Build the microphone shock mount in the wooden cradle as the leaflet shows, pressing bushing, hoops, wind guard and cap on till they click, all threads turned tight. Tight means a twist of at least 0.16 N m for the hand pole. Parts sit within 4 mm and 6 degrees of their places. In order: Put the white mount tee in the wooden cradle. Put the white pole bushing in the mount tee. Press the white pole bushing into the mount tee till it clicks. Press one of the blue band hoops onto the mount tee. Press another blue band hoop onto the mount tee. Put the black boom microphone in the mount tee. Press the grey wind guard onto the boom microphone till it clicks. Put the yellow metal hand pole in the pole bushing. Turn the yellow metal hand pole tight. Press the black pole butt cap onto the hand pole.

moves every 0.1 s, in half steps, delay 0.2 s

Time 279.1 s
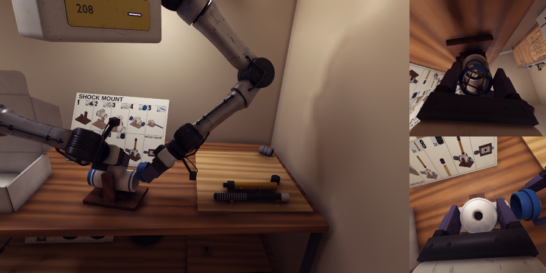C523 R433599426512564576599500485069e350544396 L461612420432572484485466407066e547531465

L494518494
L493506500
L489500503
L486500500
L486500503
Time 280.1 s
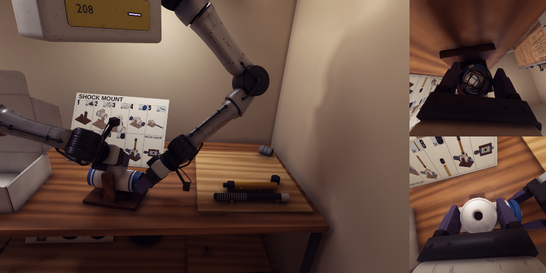C523 R433599426512564576599500485069e350544396 L456619418432572485485466407066e542536459

L485500502
R506500499 L479500503
R511502497 L482500503
R517502496500500496500 L476500504
R518504497 L469500504
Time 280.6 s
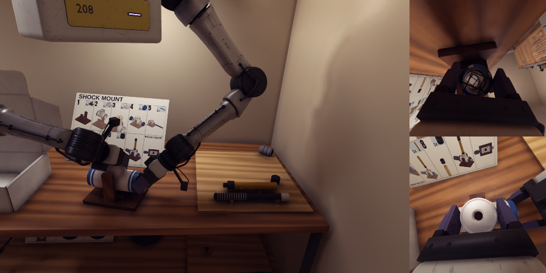C523 R433599426511564576599501485069e350544396 L454619418432572485485466407066e541537461

R520504498498502492500
R518504497
R511504497 L482498503
R504504498499500490500 L490498501
R498504499500500493500 L500498500
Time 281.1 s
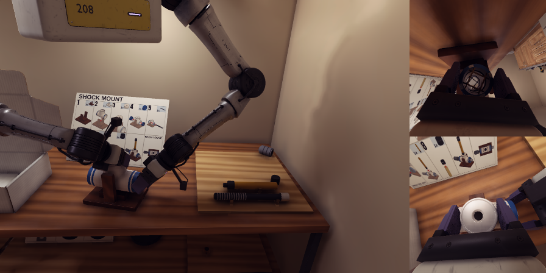C523 R433599426510565576599503485069e351545396 L454619418433573485484467407066e539538462

R494502501499502497500 L508500498
R494500501 L509500496
hold
hold
R497500501 L506500499
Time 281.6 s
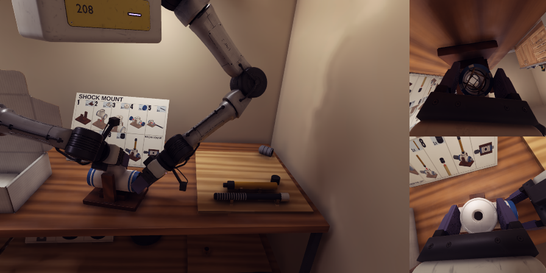C523 R432599426512565575599499485069e349544396 L453619418432572486484466407066e540537460

R500500500 L500502500499498502516
hold
L500500500
hold
hold
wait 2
